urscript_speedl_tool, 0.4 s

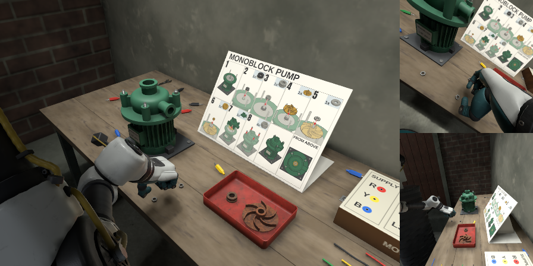R -122 542 537, -13 99 11, 64 0 77, 12, tips 17 27 107, 18 66 108, 6 43 74, -10 40 66, -21 40 59. Base. Camera 592, -1 57 82, 100 1 0

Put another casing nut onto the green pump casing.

speedl(in_tool([0.002, 0.001, 0.039, -0.02, 0.00, 0.10]), a=5)
rq_move(222)
set_thumb([0.000, 0.000, 0.000])
set_index([0.000, 0.000, 0.000])
set_middle([0.000, 0.000, 0.000])
set_ring([0.000, 0.000, 0.000])
set_little([0.000, 0.000, 0.000])
set_base([0.000, 0.000, 0.000])
